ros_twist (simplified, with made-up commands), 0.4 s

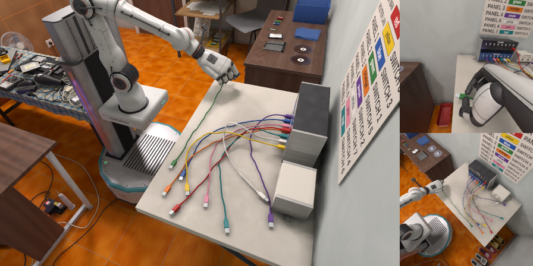R 575 141 48, 23 45 -86, 93 -37 6, 0, tips 25 51 154, 26 81 156, 9 64 89, -15 61 80, -31 59 73. Base. Camera 835 -800 698, -29 62 -73, 93 37 -5

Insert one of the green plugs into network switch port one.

twist: {linear: {x: 0.068, y: -0.013, z: 0.040}, angular: {x: -0.01, y: -0.01, z: -0.47}}
gripper: {position: 0.000}
thumb: {thumb_x: 0.000, thumb_y: 0.000, thumb_z: 0.000}
index: {index_x: 0.000, index_y: 0.000, index_z: 0.000}
middle: {middle_x: 0.000, middle_y: 0.000, middle_z: 0.000}
ring: {ring_x: 0.000, ring_y: 0.000, ring_z: 0.000}
little: {little_x: 0.000, little_y: 0.000, little_z: 0.000}
cmd_vel: {linear: {x: 0.000, y: 0.000}, angular: {z: 0.000}}
